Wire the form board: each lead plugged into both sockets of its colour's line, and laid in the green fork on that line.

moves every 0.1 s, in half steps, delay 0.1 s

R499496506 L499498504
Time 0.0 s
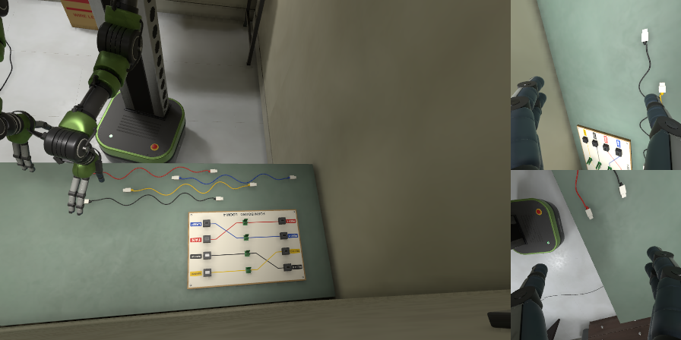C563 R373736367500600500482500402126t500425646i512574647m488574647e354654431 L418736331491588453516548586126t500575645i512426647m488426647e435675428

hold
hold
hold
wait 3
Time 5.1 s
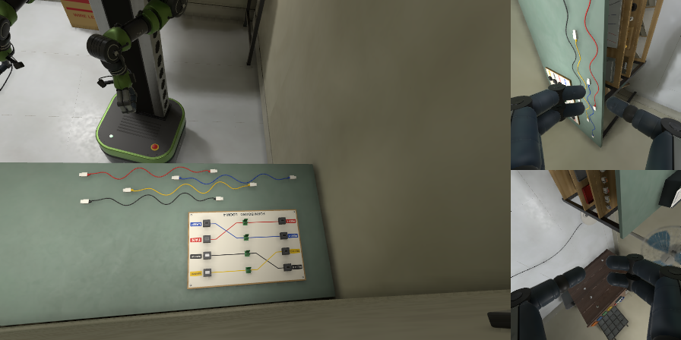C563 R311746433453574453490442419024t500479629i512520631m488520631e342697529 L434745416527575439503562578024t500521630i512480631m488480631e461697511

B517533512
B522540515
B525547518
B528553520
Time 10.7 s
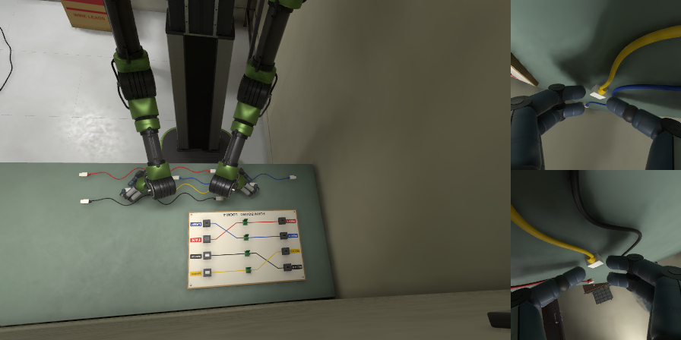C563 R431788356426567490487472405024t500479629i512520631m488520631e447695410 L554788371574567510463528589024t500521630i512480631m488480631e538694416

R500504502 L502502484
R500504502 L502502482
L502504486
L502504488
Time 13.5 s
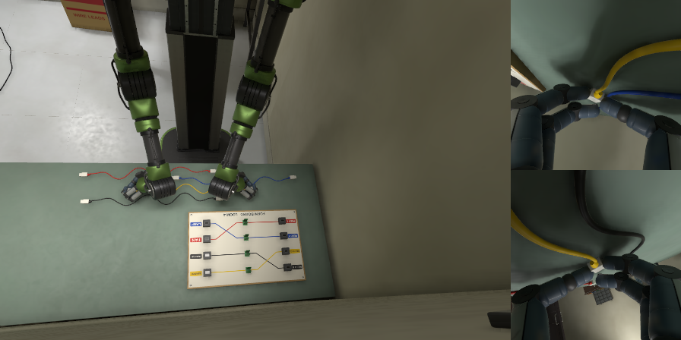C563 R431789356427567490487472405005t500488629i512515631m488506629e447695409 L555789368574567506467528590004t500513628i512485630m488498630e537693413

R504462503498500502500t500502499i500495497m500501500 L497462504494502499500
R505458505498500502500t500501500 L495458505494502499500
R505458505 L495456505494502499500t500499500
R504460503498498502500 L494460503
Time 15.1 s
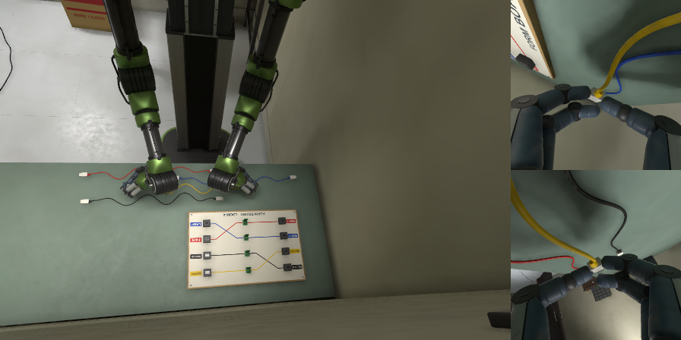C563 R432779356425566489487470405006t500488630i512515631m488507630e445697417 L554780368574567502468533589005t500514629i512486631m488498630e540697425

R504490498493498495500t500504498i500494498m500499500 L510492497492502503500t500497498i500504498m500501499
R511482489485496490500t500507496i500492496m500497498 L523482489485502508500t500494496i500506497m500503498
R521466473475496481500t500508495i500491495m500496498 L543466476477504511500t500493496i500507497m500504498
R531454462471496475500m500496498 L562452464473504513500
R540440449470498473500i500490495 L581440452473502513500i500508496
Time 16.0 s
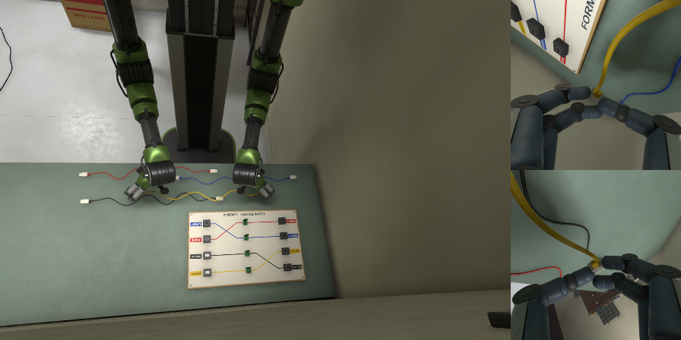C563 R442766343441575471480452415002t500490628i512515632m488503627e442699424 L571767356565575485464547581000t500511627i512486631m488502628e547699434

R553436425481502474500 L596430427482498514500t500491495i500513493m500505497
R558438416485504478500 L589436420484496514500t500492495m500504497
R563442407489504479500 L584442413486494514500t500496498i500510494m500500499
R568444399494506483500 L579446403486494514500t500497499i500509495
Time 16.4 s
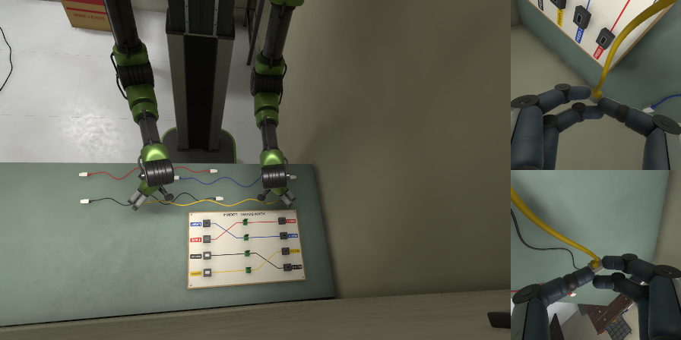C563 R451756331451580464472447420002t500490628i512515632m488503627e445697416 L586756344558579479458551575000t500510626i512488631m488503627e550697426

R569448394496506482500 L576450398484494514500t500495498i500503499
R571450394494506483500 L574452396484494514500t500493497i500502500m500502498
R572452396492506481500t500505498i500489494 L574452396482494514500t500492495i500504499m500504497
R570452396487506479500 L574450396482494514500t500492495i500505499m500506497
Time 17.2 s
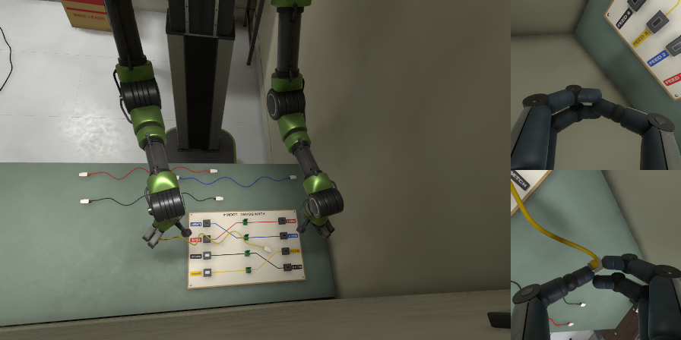C563 R473742297465584459456446428002t500490629i512515632m488503627e455683388 L609742310547582468445556562000t500504624i512498626m488501627e565684398

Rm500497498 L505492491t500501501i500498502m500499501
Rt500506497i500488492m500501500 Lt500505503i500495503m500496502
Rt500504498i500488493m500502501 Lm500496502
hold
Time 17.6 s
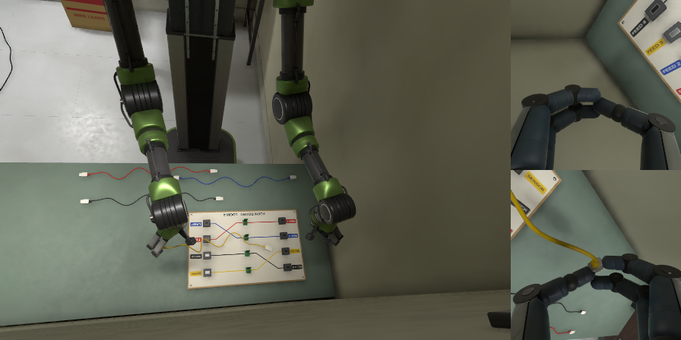C563 R475740294467584458454446429001t500490629i512515631m488501627e456682387 L611740308546582466444556561000t500507627i512495629m488498629e566683397

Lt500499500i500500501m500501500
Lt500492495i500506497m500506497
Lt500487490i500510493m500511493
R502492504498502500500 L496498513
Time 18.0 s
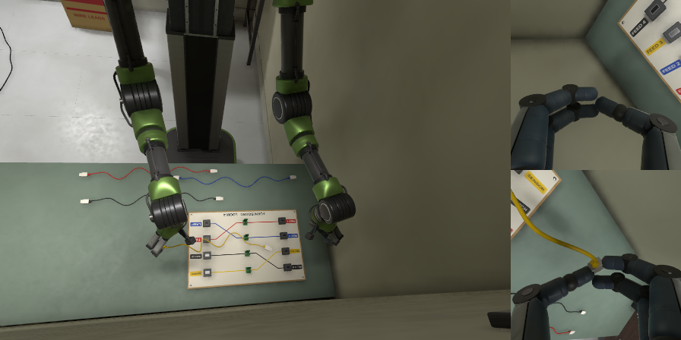C563 R475740294467584458454446429002t500490629i512515631m488502627e456682387 L611740307546582466444556561000t500505626i512496628m488498629e566683397

R513480508496504499500 L490498535498496502500t500500498i500499499m500499498
R528462515492510499500 L482502565496492502500t500513504i500487503m500487502
R545442519490514497500 L476506598495488505500t500518506i500486504m500484503
R557430523485518496500 L469508623493486505500t500516505i500485503m500485503
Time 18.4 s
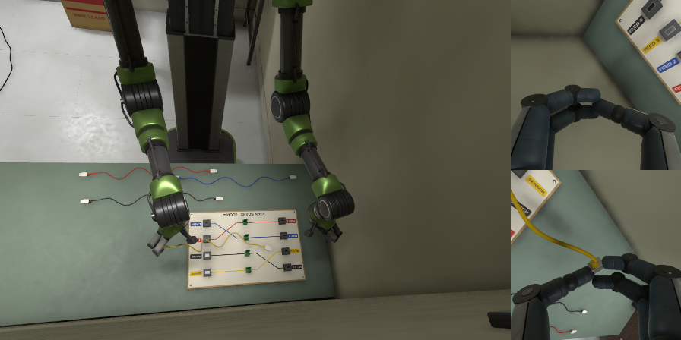C563 R478737295466583457452445432002t500490629i512515631m488502627e457683389 L610741313546582467442556559000t500510625i512491628m488494628e563688405

R564422524485520494500 L467508637493484507500i500491502m500489502
R566420524485522494500 L465508641491482507500
R566418524485522492500 L463510642491482507500
R565418522485522492500 L463510640491482507500t500500501m500499500
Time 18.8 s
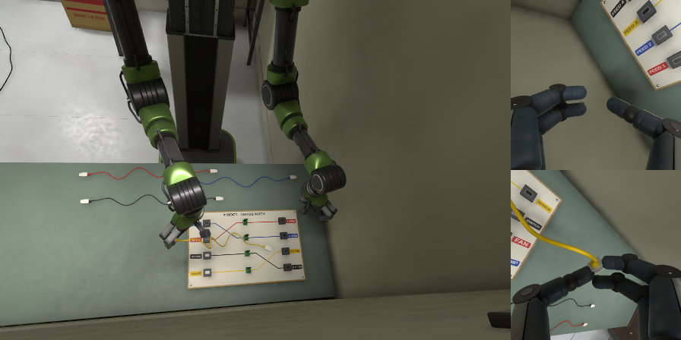C563 R488725298463581454443441442002t500490629i512515631m488502627e461683391 L605742334546583467435556551024t500522629i512480631m488480631e557697426

R565418522485522490500 L463510640493484507500
R565418522486522488500 L463510642493482505500
R566416524488522487500 L465510641493482505500t500499500
R566416524488522485500 L463510642491482505500
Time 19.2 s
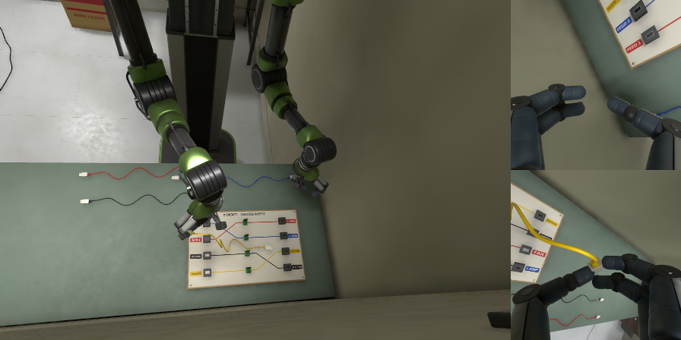C563 R499712302462579452434441454002t500490629i512515631m488502627e466682391 L599744356546583467429556542025t500522630i512480631m488480631e548700447

R566416524490522485500 L463510642491482505500
R564418524490522483500 L463510642491482505500
R564418524490520483500 L465508637491484505500
R555428521492518485500 L473506604492488503500
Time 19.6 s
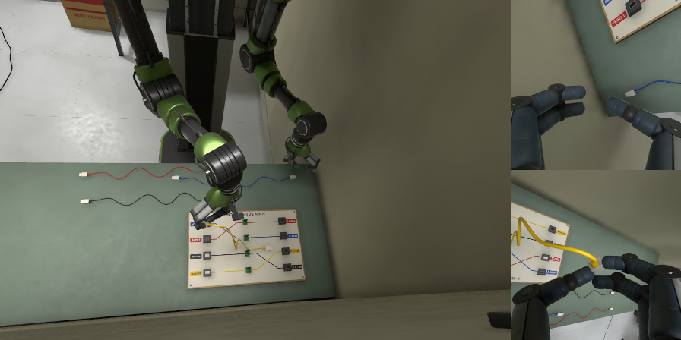C563 R508701305462579452425443465002t500490629i512515631m488502627e470680391 L595746375546583467424556533024t500521630i512480631m488480631e539699462

R536450516495512489500 L482502563496492502500
hold
hold
R500498500 L498500502
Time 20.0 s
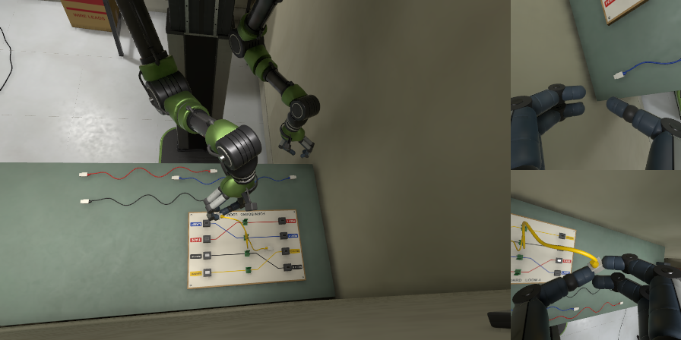C563 R515691307464580452419448473002t500490629i512515631m488502627e474677390 L592747389546582467421555527024t500521630i512480631m488480631e530695472

Rt500504499i500488492
hold
hold
hold
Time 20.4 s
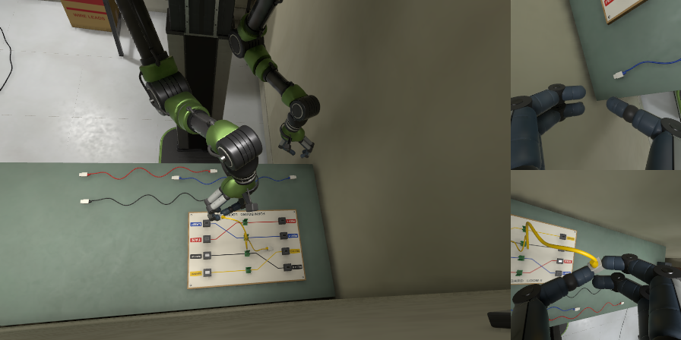C563 R516691307464580452419448473003t500489630i512515631m488502627e474677390 L592747389546583468421555527024t500521630i512480631m488480631e529695472

R494498503 L496498502
hold
hold
hold
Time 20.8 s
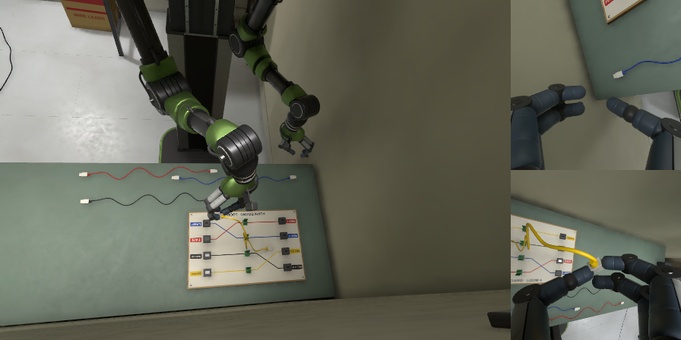C563 R515691307464580452419448473003t500489630i512515631m488502627e474677390 L591747389546583468421555527024t500521630i512480631m488480631e529695473

hold
hold
hold
L498498502
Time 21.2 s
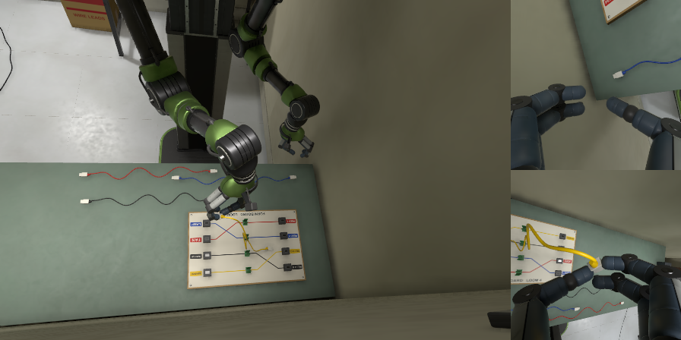C563 R515691307464580452419448473003t500489630i512514631m488502627e474677390 L591747389546582468421555527024t500521630i512480631m488480631e529695473

hold
hold
R507486507498502498500
R520468516495504495500
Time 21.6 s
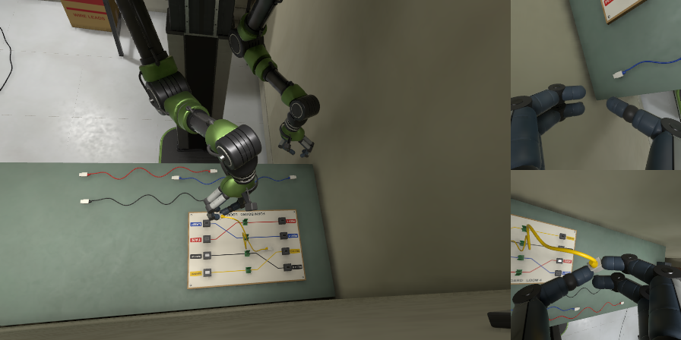C563 R515691307464580452419448473003t500489630i512514630m488502627e474677390 L591747389546583468421555527024t500521630i512480631m488480631e529695473

R538440527491508491500
R553418536486512488500
R564402542484514486500t500506497i500489494
R568396546482514484500
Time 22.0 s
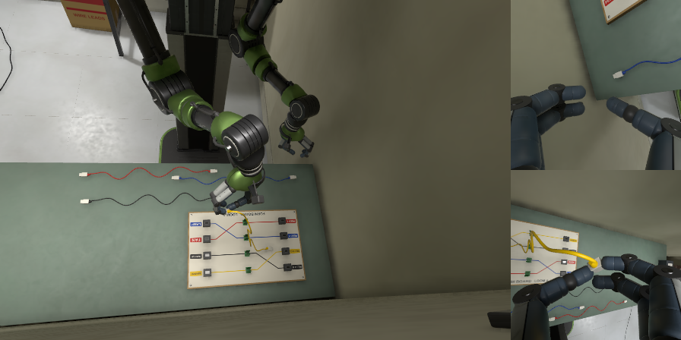C563 R520684310465580450416450478003t500489630i512514630m488502627e477676391 L591747389546582468421555527024t500521630i512480631m488480631e529695473

R568394546482514484500
R568394546482514484500
R568394546484514484500
R568394546484514484500
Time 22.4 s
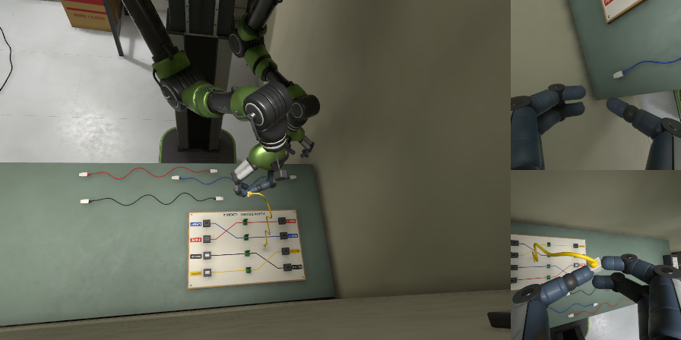C563 R533666317468577445410457491003t500489630i512514630m488502627e488670392 L591747389546583468421555527024t500521630i512480631m488480631e529695473

R567400554482514482500
R564408562482514482500
R556426576482514484500
R545446585486512486500
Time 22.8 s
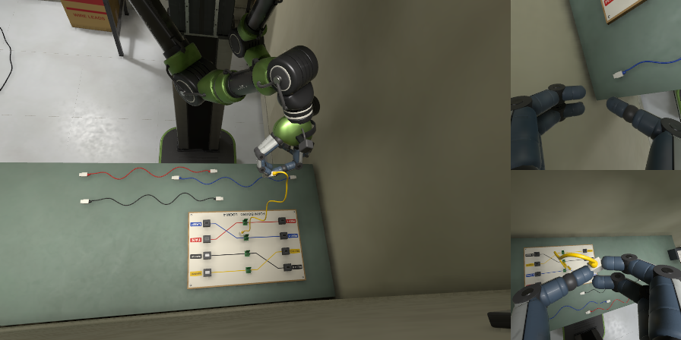C563 R543652324471575441407464500003t500489630i512514630m488502627e495666394 L591747389546583468421555527024t500521630i512480631m488480631e529695473

R536466592487510490500
R528480595489508491500
R526488597489508491500
R524492598491508491500
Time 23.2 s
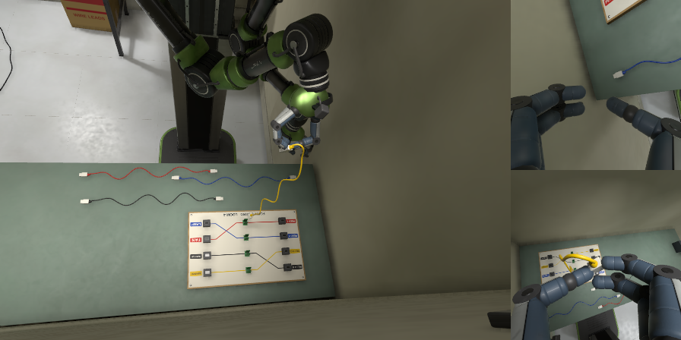C563 R550645338472572437405470508003t500489630i512514630m488502627e500665402 L591747389546583468421555527024t500521630i512480631m488480631e530695473

R522494596491508491500
R519494588491506493500
R516494577491506493500
R512496561
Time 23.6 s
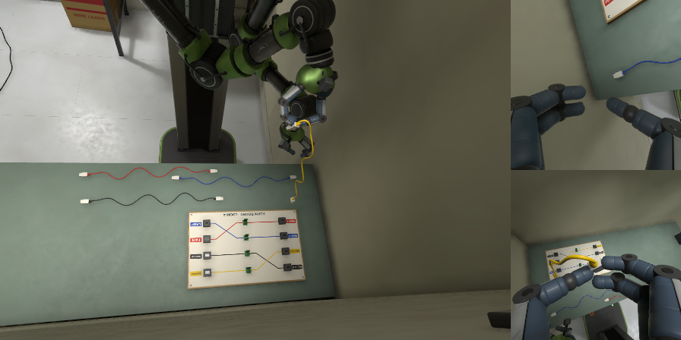C563 R554644354473570434404476514003t500489630i512514631m488502627e503668414 L591747389546583468421555527024t500521630i512480631m488480631e530695473

R507496541496504497500
hold
hold
hold
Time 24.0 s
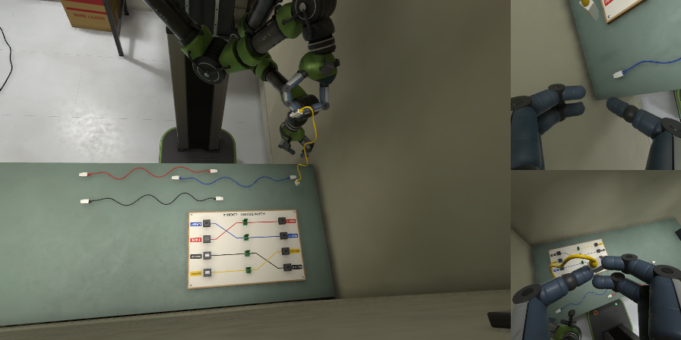C563 R556643360473569432404478517003t500489630i512514631m488502627e503669417 L591747389546583468421555527024t500521630i512480631m488480631e530695473

hold
L498498502
hold
Rt500507496i500490494
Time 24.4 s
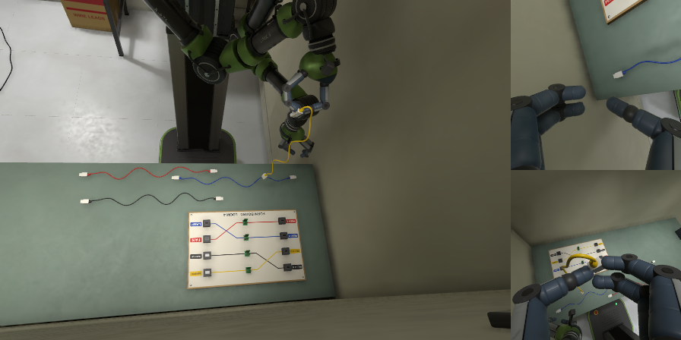C563 R556644360473569433404478517003t500489630i512515631m488502627e503669417 L591747389546583468421555527024t500521630i512480631m488480631e530695473

hold
hold
hold
hold
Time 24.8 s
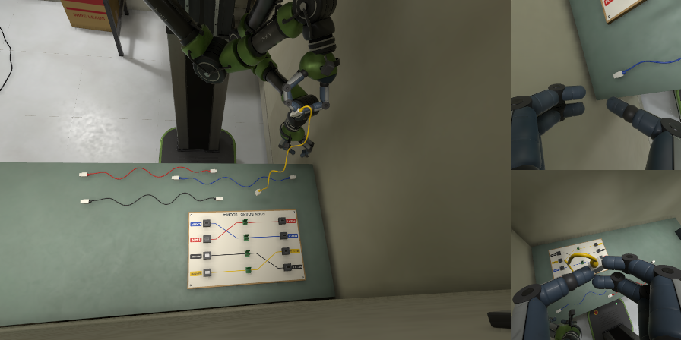C563 R556643360473569433404478517002t500489629i512515631m488502627e503669417 L591747389546583468421555527024t500521630i512480631m488480631e530695473

hold
hold
hold
hold
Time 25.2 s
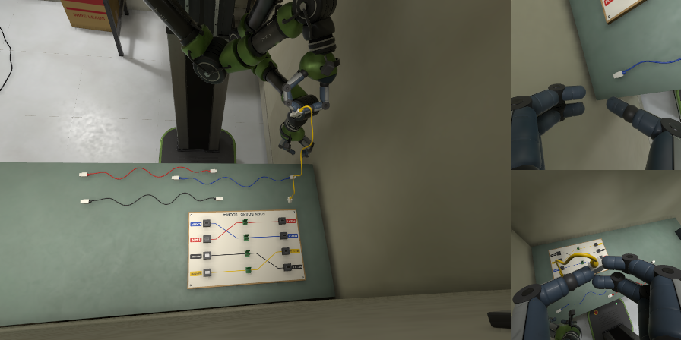C563 R556643360473569433404478517002t500489629i512515631m488502627e503669417 L591747389546583468421555527024t500521630i512480631m488480631e530695473

hold
hold
hold
hold
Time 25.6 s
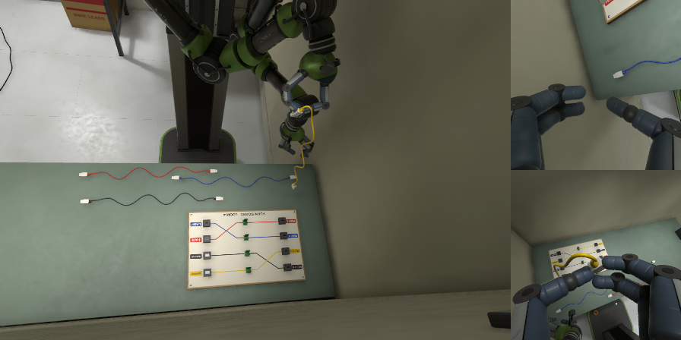C563 R556643360473569433404478517002t500489629i512515631m488502627e503669417 L591747389546583468421555527024t500521630i512480631m488480631e530695473

hold
hold
hold
hold
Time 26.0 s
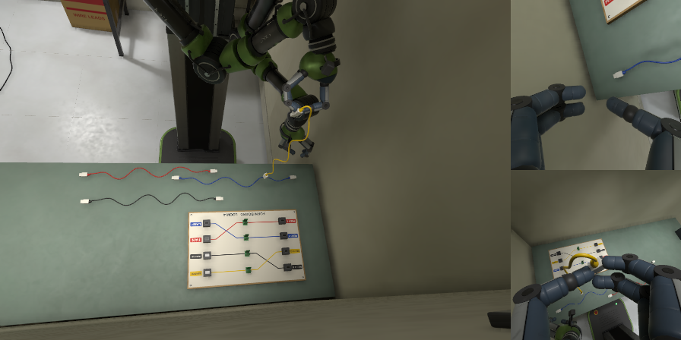C563 R556643360473569433404478517002t500489629i512515631m488502627e503669417 L591747389546583468421555527024t500521630i512480631m488480631e530695473

hold
hold
hold
hold
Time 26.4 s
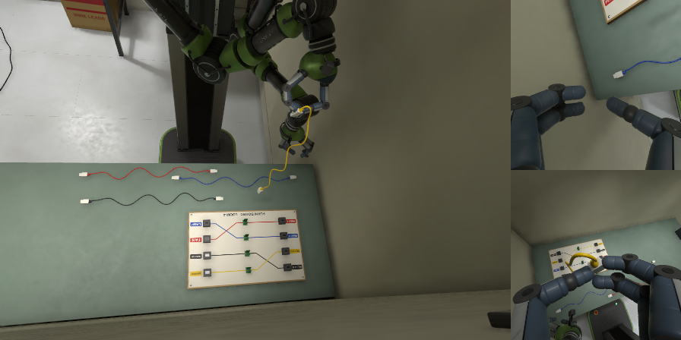C563 R556643360473569433404478517002t500489629i512515631m488502627e503669417 L591747389546583468421555527024t500521630i512480631m488480631e530695473

hold
hold
hold
hold
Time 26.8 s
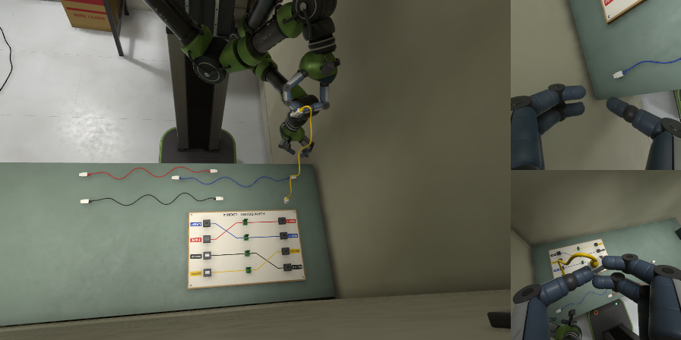C563 R556643360473569433404478517002t500489629i512515631m488502627e503669417 L591747389546583468421555527024t500521630i512480631m488480631e530695473

hold
hold
hold
hold
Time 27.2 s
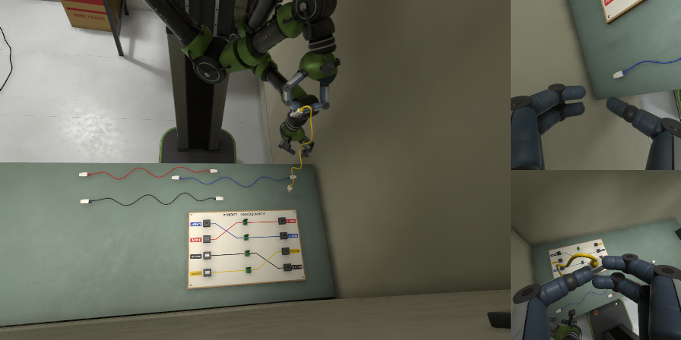C563 R556643360473569433404478517002t500489629i512515631m488502627e503669417 L591747389546583468421555527024t500521630i512480631m488480631e530695473

hold
hold
hold
hold
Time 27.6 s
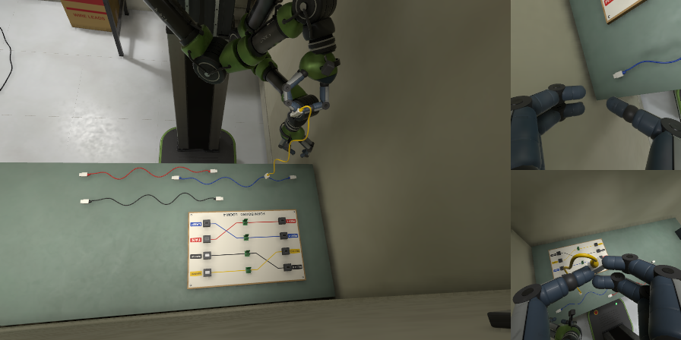C563 R556643360473569433404478517002t500489629i512515631m488502627e503669417 L591747389546583468421555527024t500521630i512480631m488480631e530695473

hold
hold
hold
hold
